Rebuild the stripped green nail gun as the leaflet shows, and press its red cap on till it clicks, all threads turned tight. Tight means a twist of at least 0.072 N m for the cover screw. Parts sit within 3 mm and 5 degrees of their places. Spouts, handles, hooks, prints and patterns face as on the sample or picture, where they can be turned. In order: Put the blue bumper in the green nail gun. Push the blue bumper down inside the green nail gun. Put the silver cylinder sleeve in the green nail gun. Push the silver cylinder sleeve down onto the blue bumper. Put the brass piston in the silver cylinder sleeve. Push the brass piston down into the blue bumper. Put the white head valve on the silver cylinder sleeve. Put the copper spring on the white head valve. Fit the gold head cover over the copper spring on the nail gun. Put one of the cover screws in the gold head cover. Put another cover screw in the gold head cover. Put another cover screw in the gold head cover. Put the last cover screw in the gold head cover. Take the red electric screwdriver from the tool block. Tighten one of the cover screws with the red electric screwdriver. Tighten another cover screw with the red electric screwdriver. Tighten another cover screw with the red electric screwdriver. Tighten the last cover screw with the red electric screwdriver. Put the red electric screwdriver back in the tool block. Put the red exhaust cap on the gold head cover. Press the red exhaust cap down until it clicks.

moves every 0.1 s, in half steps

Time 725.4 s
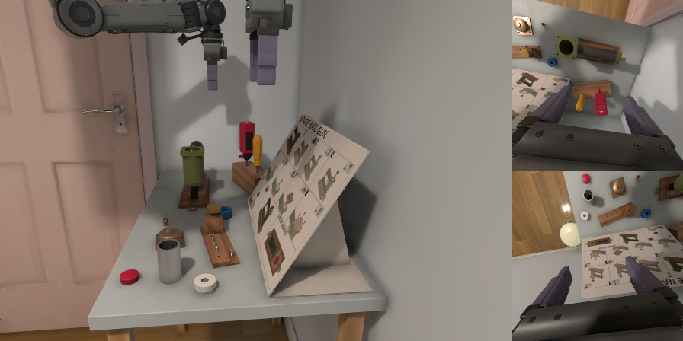C519 R501512398500600500485500599094e427468348 L462523516500600500485500599094e391478461

hold
R496502495 L499506496
R489504488 L499514490
R478510474 L496528477
R464516462 L491544463
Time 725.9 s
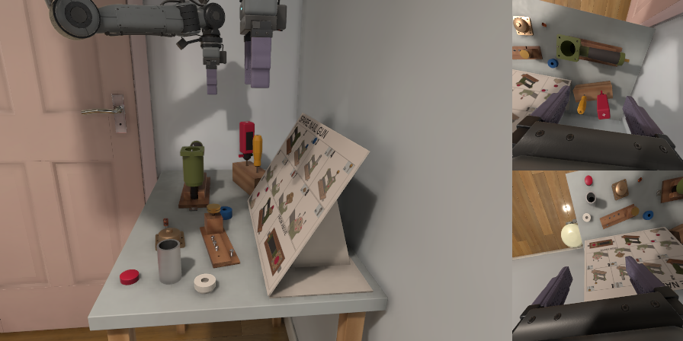C519 R499513395500600500485500599094e424470345 L462526514500600500485500599094e390479459

R450524448 L487558445
R442528437 L485562431
R437528431 L484560421500492500500
R437530431 L483554417500478500500
R435530432 L483548414500470500500
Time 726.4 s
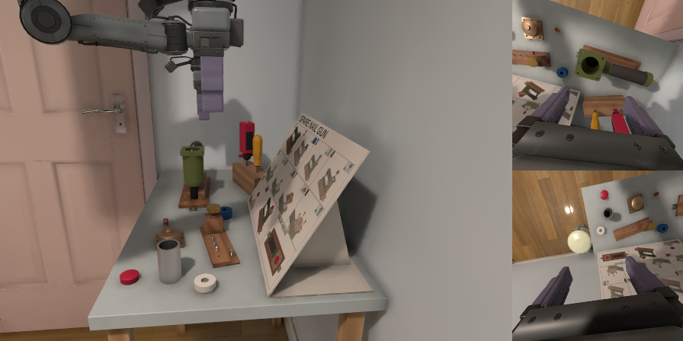C519 R481521376500600500485500599094e406481331 L457543492500600500474500597094e379483449

R435528432 L480544411500470500500
R435528432 L479540409500470500500
R438530432 L478536408499472498500
R438530432 L479534406499472498500
R435530432 L479532406500472500500
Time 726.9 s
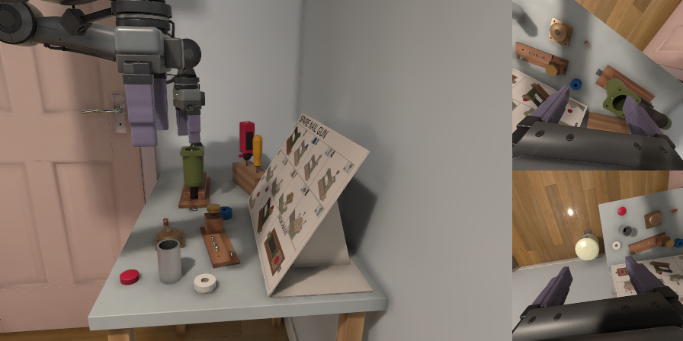C519 R463529357500600500485500599094e384484318 L451554466500600500448500585094e367484440

R435530432 L479532406500472500500
R437528431 L478534408500472500500
R437528431 L479532415500476500500
R436528433 L482526425500480500500
R442526439 L488518444500484500500
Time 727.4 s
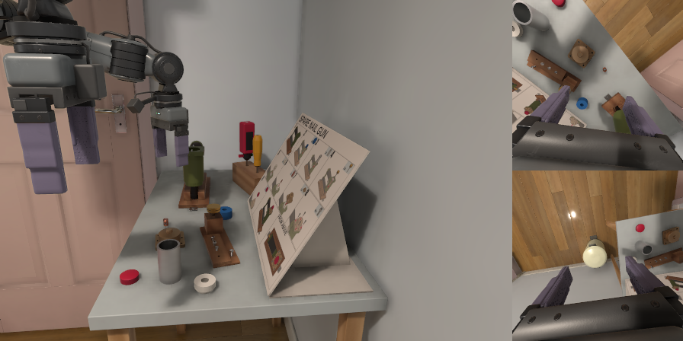C519 R445537338500600500485500599094e360480311 L445562443500600500430500571094e360483435

R450522446 L494512466500490500500
R463518461 L495506483500494500500
R476512476 L498502494
R489506488
R496502495
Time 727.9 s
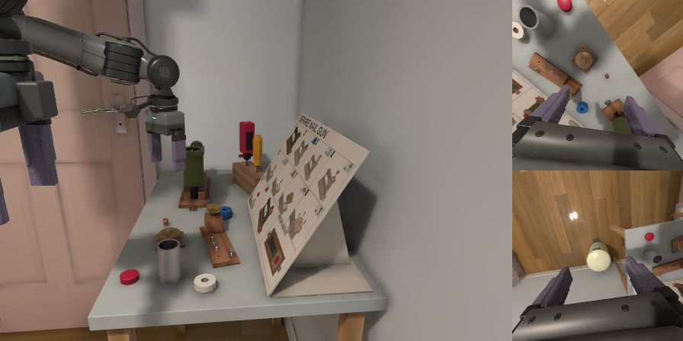C519 R437540330500600500485500599094e349476313 L445564439500600500427500568094e360483433

hold
hold
hold
B503498503
B512494512
B524489524
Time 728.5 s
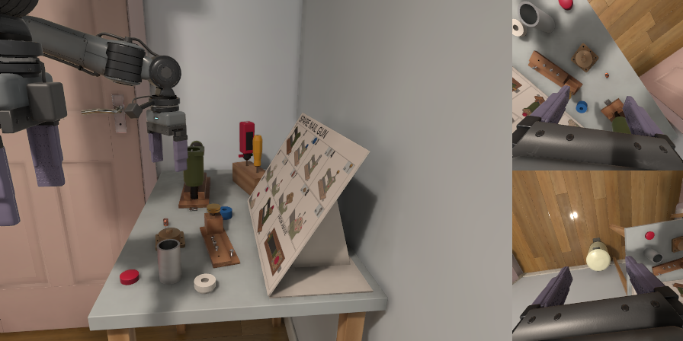C519 R442540330500600500483500598094e352476312 L446564440500600500425500566094e361483432

B535485535
B544481544
L503500500 B551478551
B555476556
B557476557
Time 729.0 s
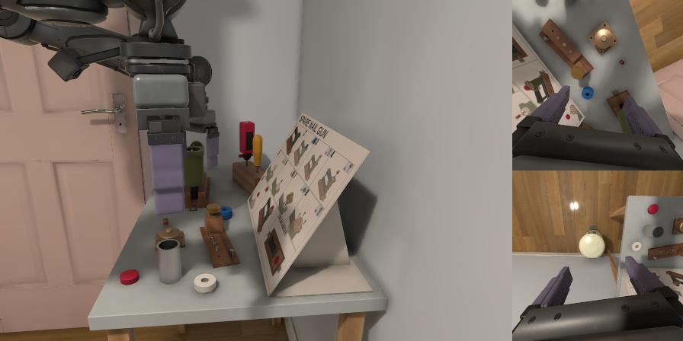C519 R475540338500600500467500594094e391476304 L461564447500600500415500553094e379483425

B556477556
B551478552
B544481545
B536484537
B526488527
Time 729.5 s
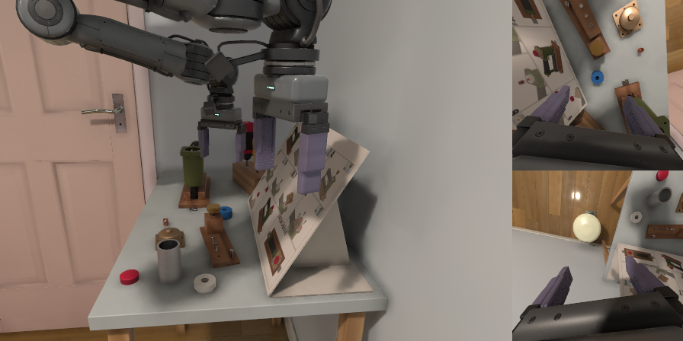C519 R511540354500600500449500586094e433476304 L476563459500600500406500535094e399483420

B515493515
hold
hold
hold
hold
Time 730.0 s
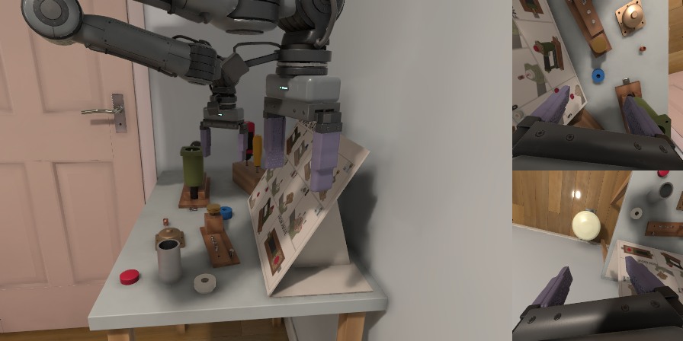C519 R513540355500600500447500585094e439476305 L477564459500600500406500534094e402483420

hold
hold
hold
R500508500e500508500 L500508500e500508500
R500524500e500524500 L500524500e500524500
R500536500e500538500 L500536500e500538500
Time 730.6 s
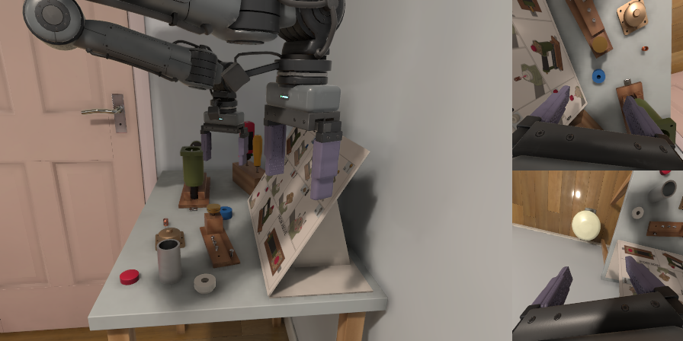C519 R514544355500600500447500585094e439478305 L477567459500600500406500534094e402486420

R500540500e500542500 L500540500e500542500
R500536500e500538500 L500536500e498538501
R500524500e500526500 L500524500e498526501
hold
R500500500
